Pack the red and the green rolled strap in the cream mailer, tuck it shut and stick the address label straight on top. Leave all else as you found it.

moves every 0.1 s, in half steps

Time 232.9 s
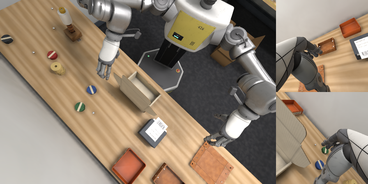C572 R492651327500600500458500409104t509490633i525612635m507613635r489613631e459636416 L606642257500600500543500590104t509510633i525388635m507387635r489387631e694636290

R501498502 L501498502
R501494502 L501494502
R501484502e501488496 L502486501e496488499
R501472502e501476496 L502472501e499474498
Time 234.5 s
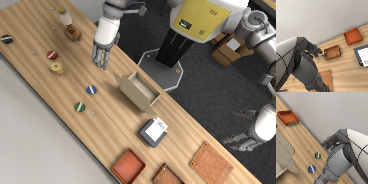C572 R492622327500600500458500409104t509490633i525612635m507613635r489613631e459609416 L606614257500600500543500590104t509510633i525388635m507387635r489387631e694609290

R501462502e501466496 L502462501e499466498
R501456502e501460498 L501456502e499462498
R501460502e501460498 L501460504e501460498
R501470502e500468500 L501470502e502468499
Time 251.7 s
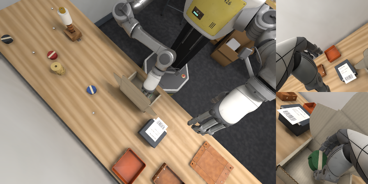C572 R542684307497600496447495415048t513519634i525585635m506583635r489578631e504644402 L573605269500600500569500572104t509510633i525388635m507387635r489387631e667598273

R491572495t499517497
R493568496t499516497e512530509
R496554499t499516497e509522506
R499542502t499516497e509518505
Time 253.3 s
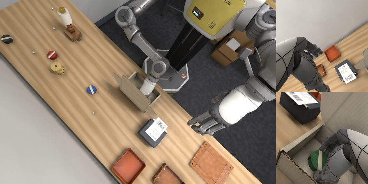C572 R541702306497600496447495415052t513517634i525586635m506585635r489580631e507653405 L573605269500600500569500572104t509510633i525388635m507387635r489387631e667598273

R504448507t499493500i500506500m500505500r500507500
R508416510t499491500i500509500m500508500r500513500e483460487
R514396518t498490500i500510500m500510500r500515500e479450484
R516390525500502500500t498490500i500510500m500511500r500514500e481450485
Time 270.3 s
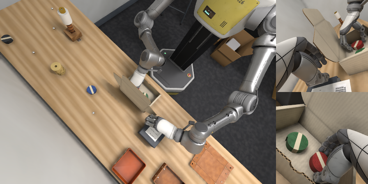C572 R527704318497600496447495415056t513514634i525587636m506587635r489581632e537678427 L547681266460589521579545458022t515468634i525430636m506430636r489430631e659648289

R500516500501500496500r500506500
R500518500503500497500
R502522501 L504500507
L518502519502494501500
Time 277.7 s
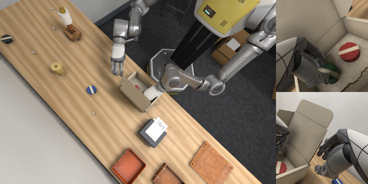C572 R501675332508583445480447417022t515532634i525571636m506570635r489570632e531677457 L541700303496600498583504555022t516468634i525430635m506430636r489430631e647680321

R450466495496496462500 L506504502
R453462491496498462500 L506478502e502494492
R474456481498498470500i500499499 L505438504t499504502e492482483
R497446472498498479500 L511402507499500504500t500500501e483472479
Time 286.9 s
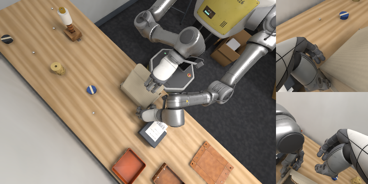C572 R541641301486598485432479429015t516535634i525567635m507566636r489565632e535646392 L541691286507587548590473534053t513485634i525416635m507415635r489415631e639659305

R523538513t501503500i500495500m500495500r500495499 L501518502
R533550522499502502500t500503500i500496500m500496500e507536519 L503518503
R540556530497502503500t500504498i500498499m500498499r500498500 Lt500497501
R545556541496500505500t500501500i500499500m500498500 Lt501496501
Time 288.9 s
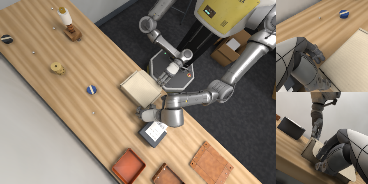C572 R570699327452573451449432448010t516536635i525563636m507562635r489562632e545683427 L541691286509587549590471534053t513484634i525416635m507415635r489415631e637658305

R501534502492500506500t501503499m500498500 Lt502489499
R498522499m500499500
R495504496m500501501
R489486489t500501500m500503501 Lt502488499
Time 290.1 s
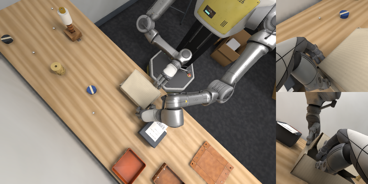C572 R560687317456577454446436445006t517540634i525562636m507562636r489562632e540677421 L541691285509587549590472534051t513483634i525415635m507415635r489415631e637658305

R475484477511500491500e488480482
R497488497503500497500
R521486522495500505500m500503501 Li500501500
R537476537489500511500m500502500
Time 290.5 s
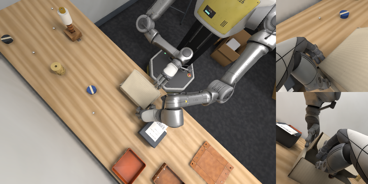C572 R561684318456577455446437444007t517540634i525562636m507565637r489562632e540676420 L541691285509587549590471534051t513483634i525415635m507415635r489415631e637658305

R540468542486500513500m500501500e507510506
R537460539489500511500m499499499e502502499
R530454533491500510500m499498499
R523460523492500506500m500496499 Lt502491500
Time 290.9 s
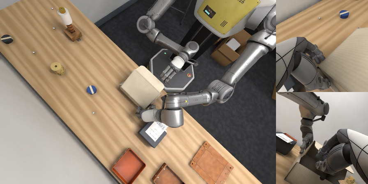C572 R568675326450570448452428450007t517540634i525562636m506564636r489562632e541677420 L541691285509587549590471534051t513482634i525416635m507415635r489415631e637658305

R516472517495500505500m500497499e513510499
R508486508e512512503
Rm500499499e506506502
hold
hold
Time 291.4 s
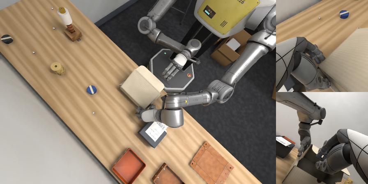C572 R570673327449568447453427451005t517540634i525562636m506561635r489562632e543679420 L541691285509587549590471534051t513482634i525416635m507415635r489415631e637658305

hold
Lt501492499
R498500499
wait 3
R489478501498496501500t499497500i499503500m500503501r500504500
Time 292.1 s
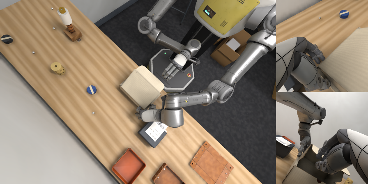C572 R570673327449568447453427451005t517540634i525562636m506561635r489562632e542679420 L541691285509587549590471534051t513483634i525416635m507415635r489415631e637658305

R477456500495490503500t499493500i499506500m500507501r500507500
R466442495495486505500t498490500i500509500m500510500r500510500e447458510
R459438485492486506500t498489500i500510500m500511500r500510500e442450509
R456448471492490506500t498489500i500511500m500511500r500511500e454456502
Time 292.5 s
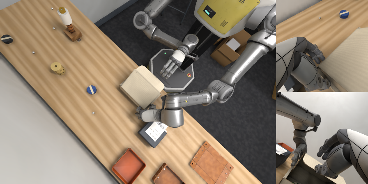C572 R563662325452564440459423450025t515530635i525571636m506572635r489572632e533671422 L541691285509587549590472534051t513483634i525416635m507415635r489415631e637658305

R455468461495496505500t499491500i500510500m500509500r500509500e468468497
R464502465495498505500e485484502
R477534477495500505500e494502513
R493554494493500504500e505516520
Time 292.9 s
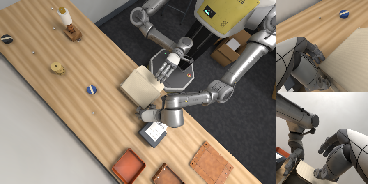C572 R556661318451560437463420452043t514521634i525581636m507581635r489581632e529668423 L541691285509587549590471534051t513483634i525416635m507415635r489415631e637658305

R505560505e510522524
R509562511495500503500e513524522
R508558508495500505500e512520518 Lt501492500
R497548497
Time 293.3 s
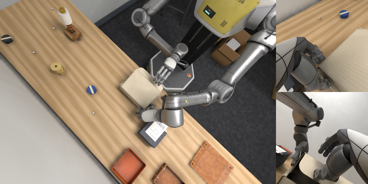C572 R557673319449556435465417456043t514522634i525581636m507581635r489581632e532672427 L541691285509587549590472534051t513483634i525416635m507415635r489415631e637658305

R483532485498500501500
R479510480500500500500t500499500
R481492480505500497500
R482486481508500494500t500500499
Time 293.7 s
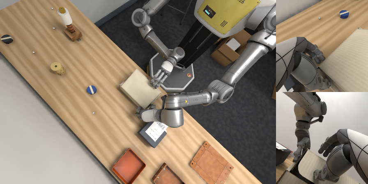C572 R554676316449557435465418455045t513519634i525581636m507581635r489581632e532672427 L541691285509587549590472534051t513483634i525416635m507415635r489415631e637658305

R484490483511500491500
R486504484516500486500e491484487 Lt501493500
R487516486521500483500t500503500
R489526489526500480500
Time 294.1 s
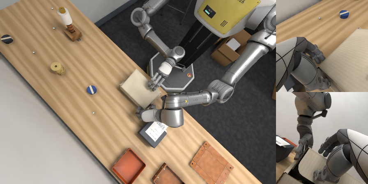C572 R551677313455568442457427446046t513519634i525581636m507581635r489581632e530669424 L541691285509587549590472534051t513483634i525416635m507415635r489415631e637658305

R492530492528500481500t500503500
R495524495523500484500
R499518498516500488500
R500510500t500503500
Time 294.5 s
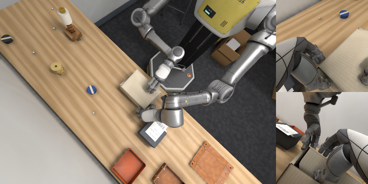C572 R551683312465582455449443435045t514520634i525581636m507581635r489581632e531669423 L541691285509587549590472534051t513483634i525416635m507415635r489415631e637658305

R500504500502500499500
R500502500e494494498
hold
hold
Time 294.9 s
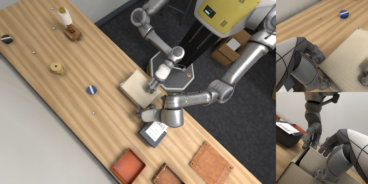C572 R551684312465583456449444435045t514520634i525581636m507581635r489581632e530668422 L541691285509587549590472534051t513483634i525416635m507415635r489415631e637658305

R508506508501500498500t500501500i500501500m500502500r500502500
R514512516i500502500r500503500
R516522517t500500501 Lt501493500
R513534512t499496500i500499499m500500499
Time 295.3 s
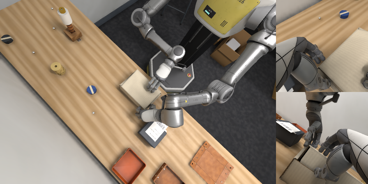C572 R553685315466583457448445435041t515527633i525585636m507585636r489584632e531670424 L541691285509587549590472534051t513483634i525416635m507415635r489415631e637658305

R509544506t498491501m500499499
R506552502502500499500t497484502m500498499e508512508
R503554497t496477505i500498500m500497500
R502554492t494468506 L499516504t501495500
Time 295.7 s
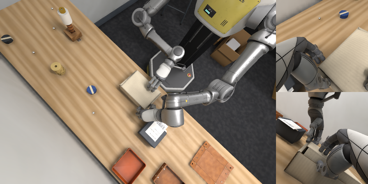C572 R554689317466583456448444435028t518542628i525585635m507587635r489584632e532671426 L541690286509587548590472534050t513481634i525416635m507415635r489415631e637658305

R501552490t493461507i499496500m499495500 L497496503
Rt492454507m499493499 L498474499t501496500
Rt491449506i499495500m499492499 L511450482t500498500
R499546487504500499500t491446505 L528438466499498504500t500502500
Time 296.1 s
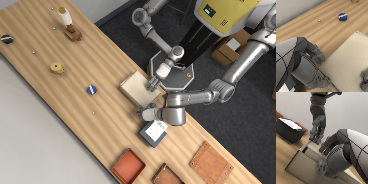C572 R554689317466583455448444435025t518544627i525584635m506586636r489584632e532672426 L541685286508587548590473534046t514478634i525416635m507415635r489415631e638656304

R499528487t490443503i500495499m500492498 L537454463492494506500t499505500
R501504490t490443502 L540478469484492512500
R500474492t491446502i500499500m500498500e489484487 L538496481479488517500
R492452498504496499500t492453500i500503501m500503501e476472489 L535500493474486520500
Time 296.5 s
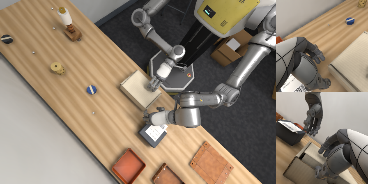C572 R554684315468584457448446434043t514520634i525580635m506579634r489584632e531670424 L549679278498592539589484542050t513482634i525416635m507415635r489415631e648661301

R465454501503484497500t495469497m500504501e453458518 L533502501471486521500t500501500
R443456503502472494500t502512501e435442547 L529502506471486521500
R432470506505466491500t504525503e431432564 L529504506471486521500
R429482503505464489500t504524502e434428565 L530508504472486519500
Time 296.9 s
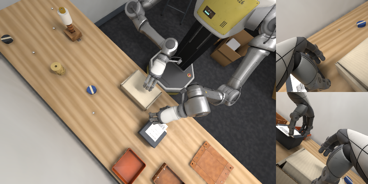C572 R544677315479587456458451424063t511504634i525583636m506583635r489584632e519659431 L554680277480596517585508552051t513483634i525416635m507415635r489415631e662672305

R425490500505464489500t503516500 L531510500472486519500
R426490498505464489500t501507500 L529512500473486522500
R428488499506464487500 L529510500471488521500
R427488501506464487500 L529510502471486521500
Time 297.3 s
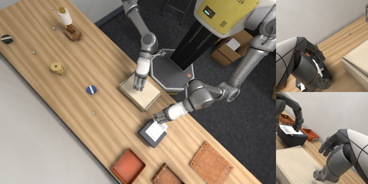C572 R530676315498590457476458413048t513519634i525583636m506583635r489584632e508643442 L560681276465594495577531556051t513483634i525416635m507415635r489415631e672683314

R427488501506466487500 L529512502471486521500
R432488500505468489500 L529514500471486521500
R442490499503474490500 L529514500471486521500
R457490499502482494500 L530512498471484521500
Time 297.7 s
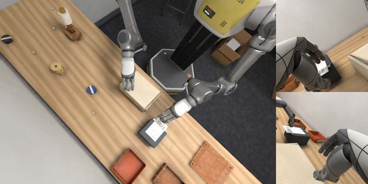C572 R517674314515591462493462408048t513519634i525583636m506583635r489584632e502621443 L566683275453584472564554555051t513483634i525416635m507415635r489415631e680693329

R477492500501490496500 L527512499471484523500
L527514499469486523500
R501500502502500501500 L527516499471486521500e492532604
L523514498474486520500e481524599
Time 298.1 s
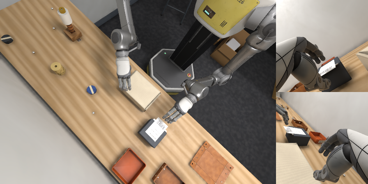C572 R513673315518591463497463407048t513519634i525583636m506583635r489584632e501613441 L571684273445568451548574547051t513483634i525416635m507415635r489415631e682701350

L516512500479490515500
R502500501 L510510501485494508500
L506506502493496504500
hold
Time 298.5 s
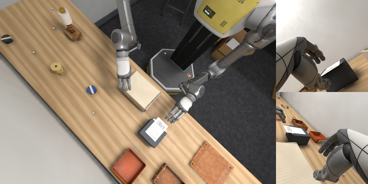C572 R513673315518591463497463407048t513519634i525583636m506583635r489584632e501613441 L574686273443557441540582541051t513483634i525416635m507415635r489415631e677703364

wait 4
R504498501
hold
R504498501
R504498501
hold
hold
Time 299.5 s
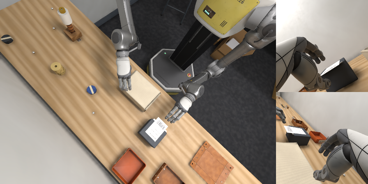C572 R514673315518591463497463407048t513519634i525583636m506583635r489584632e501613441 L574686273443557441540582541051t513483634i525416635m507415635r489415631e677703364

R524500504
R550502507500498500500
R575504512
R590506512499498502500
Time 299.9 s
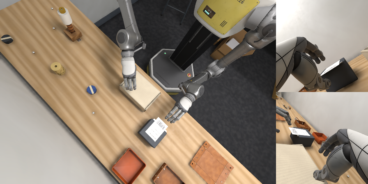C572 R522674316518591464497463407048t513519634i525583636m506583635r489584632e501620443 L574686273443557441540582541051t513483634i525416635m507415635r489415631e677703364

R592512513498496501500e510556501
R582518510
R559528504
R534536499
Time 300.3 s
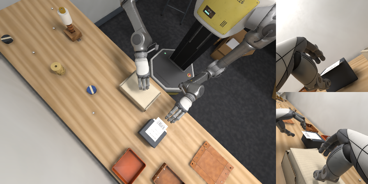C572 R539678318518591463499463407048t513519634i525583636m506583635r489584632e504632443 L574686273443557441540582541051t513483634i525416635m507415635r489415631e677704364

R513536497
R504532501
R502528501t500499500
R502526501
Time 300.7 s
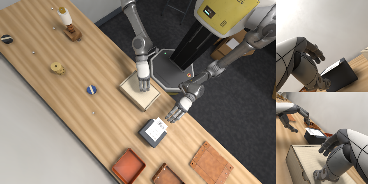C572 R540685317518591463499463407047t513519634i525583636m506583635r489584632e506638443 L574686273443557441540582541051t513483634i525416635m507415635r489415631e677704364

R502514501
Rt500498500
Rt499496500
hold
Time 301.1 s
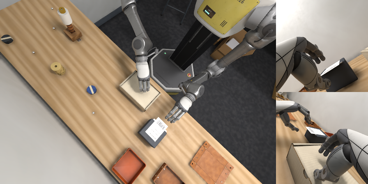C572 R540686318518591463499463407046t514521634i525583636m506583635r489584632e506638443 L574686273443557441540582541051t513483634i525416635m507415635r489415631e677704364

Rt499495500
hold
Rt499494501
hold
Rt499494501
R502496501t499493501
R500482500
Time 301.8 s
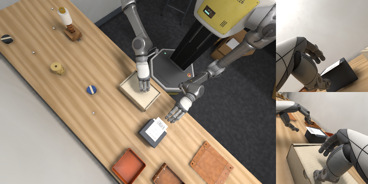C572 R540685317518591464499463407049t513517634i525583636m506583635r489584632e506638443 L574686273443557441540582541051t513483634i525416635m507415635r489415631e677704364

R494458498
R482440499t500501500
R448450494500500500500t501504500
R413468491
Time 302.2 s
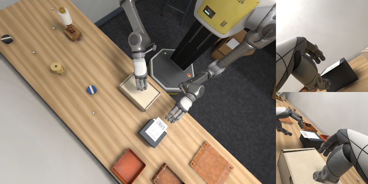C572 R532676316518591463499463407050t513517634i525583636m506583635r489584632e503629443 L574686273443557441540582541051t513483634i525416635m507415635r489415631e677704364

R402480488
R409482490
R434486492
R457488497
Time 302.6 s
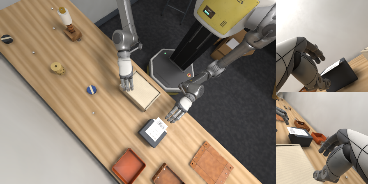C572 R515673314519591463499463407049t513518634i525583636m506583635r489584632e501614441 L574686273443557441540582541051t513483634i525416635m507415635r489415631e677704364

R482494499
hold
hold
hold
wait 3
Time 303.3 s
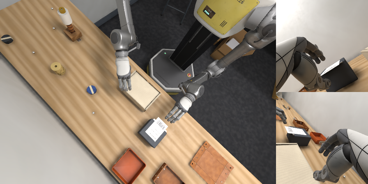C572 R513673314518591463499463407049t513518634i525583636m506583635r489584632e501611440 L574686273443557441540582541051t513483634i525416635m507415635r489415631e677704364

hold
L488506484t501496500i500504500m500503500r500504500
L474514468t501495500i500505500m500505500r500505500
L468512464t501495500i500505500m500505500r500505500
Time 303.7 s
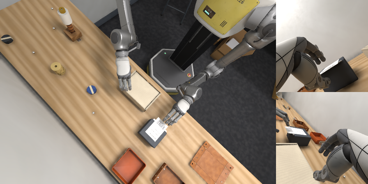C572 R513673314518591463499463407049t513518634i525583636m506583635r489584632e501611440 L570688268443557441540582541043t514479634i525420635m506419635r489419631e673703363

L471506469t501496500i500505500m500505500r500505500
R504498501 L476502475t501496500i500505500m500505500r500505500
L483500479t501496500i500505500m500505500r500505500
L491498489t501496500i500505500m500505500r500505500
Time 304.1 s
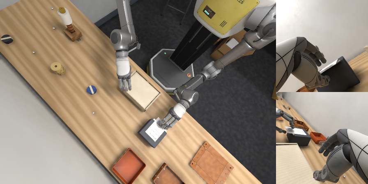C572 R514673314518591463499463407049t513518634i525583636m506583635r489584632e501611440 L565689263443557441540582541032t514474634i525426635m506425635r489425631e666702359

L499498496t501496500i500505500m500505500r500505500
Lt501496500i500505500m500505500r500505500
Lt501496500i500505500m500505500r500505500
L502498501t501496500i500505500m500505500r500505500
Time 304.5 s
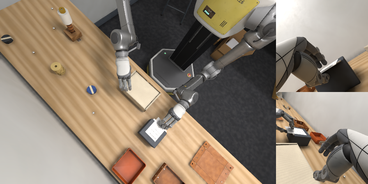C572 R514673314518591463499463407049t513518634i525583636m506583635r489584632e501611440 L565689263443557441540582541021t515469634i525433636m506432635r489432631e665701359

Lt501496500i500505500m500505500r500505500
Lt501496500i500506500m500505500r500505500
Lt501496500i500506500m500505500r500505500
Lt501496500i500506500m500505500r500505500
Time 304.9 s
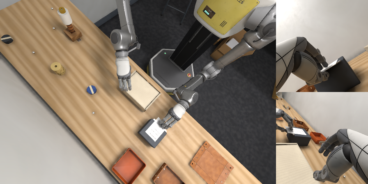C572 R513673314518591463499463407049t513518634i525583636m506583635r489584632e501611440 L564689263443557441540582541009t516465634i525440636m506438635r489438632e665701359

Lt501496500i500506500m500505500r500506500
Lt501496500m500505500r500506500
Lt501496500i500502499m500505500
Lt500497499i499504498m500500499r500505500
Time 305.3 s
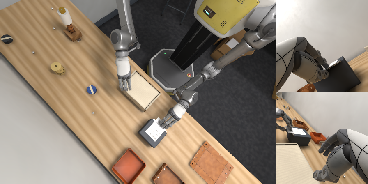C572 R514673314518591463499463407049t513518634i525583636m506583635r489584632e501611440 L565688263443557441540582541003t516462635i525443636m507443636r489445632e665701359

Lt501492497i499507497m500501498r500504500
Lt501487495i498509496m500503497
Lt501487496i498509497r500504498
Rt500502500i500498500m500498500r500498500 L502496501t500489496i498509497r500505498
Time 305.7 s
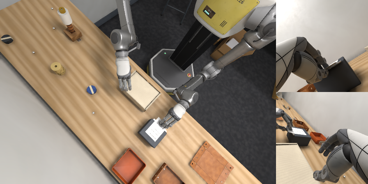C572 R514673314518591463499463407049t513518634i525583636m506583635r489584632e501611440 L564688263443557441540582541000t517459633i525444636m507443634r489446632e665701359

Rt501506500i500494500m500495500r500494500 L503480503t500490497
Rt501509500i500491500m500492500r500491500 L507458504t500490497
Rt502510500i500490500m500490500r500490500 L510432509t500490497m500502500e536492444
Rt502510500i500490500m500489500r500490500 L513418514502502501500t500491497e546486421
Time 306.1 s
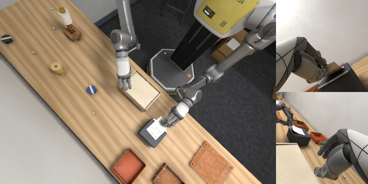C572 R513673314518591463499463407028t515528635i525572636m506573635r489573632e501611440 L565678264443557441540582541000t517457633i525446635m507443634r489450631e670701353

Rt502510500i500494500m500493500r500494500 L512408516t500491497e540480414
Rt501504500i500494500m500495500r500494500 L509406521t499491497m499503499e521478429
Rt501504500m500497500 L490422545t499491497i498508498m499504499e491486466
Rt500504499i500496499 L470444571t499490497e470492490
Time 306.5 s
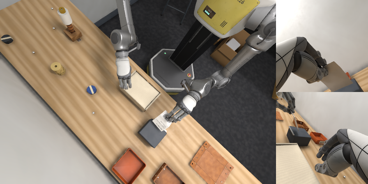C572 R514673314518591463499463407014t516535635i525565636m506566635r489566632e501611440 L565661271443558442540582542000t517458633i525446635m506444635r489451630e674697339

Rt500501500i500499500 L453470587500498500500t499490497e469494492
Rt500501500 L446488593t500489496i498508497e470488481
Rt500499500 L441500594500498500500t499488496m500504498e464490488
L441502594t499488496e458486486
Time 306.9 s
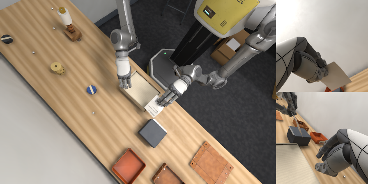C572 R514673314518591463499463407012t516537634i525564636m506565635r489566632e501611440 L553659291444558441539582542000t517458634i524447635m506445635r489451630e667696338

L439506593500500500500t499488496e454480477
L440510589t499488496e451472466
L443514580500500500500t499488496e447470467
L450514567t499488496e450470472
